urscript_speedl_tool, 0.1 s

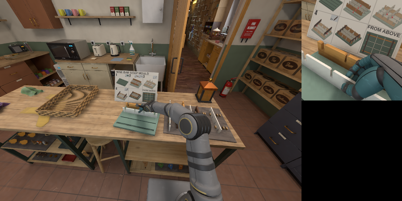R -90 580 582, -54 84 3, 14 5 99, 12, tips 14 28 103, 19 53 103, 3 52 101. Base. Head 5 39. Camera 646, 0 63 78, 100 0 0

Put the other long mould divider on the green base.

speedl(in_tool([0.058, -0.003, -0.167, -0.14, 0.01, 0.22]), a=5)
rq_move(184)
set_thumb([-0.001, -0.012, 0.003])
set_index([0.000, 0.000, 0.000])
set_middle([0.000, 0.013, 0.008])
set_base([0.000, 0.000, 0.00])
set_head([0.00, 0.00])
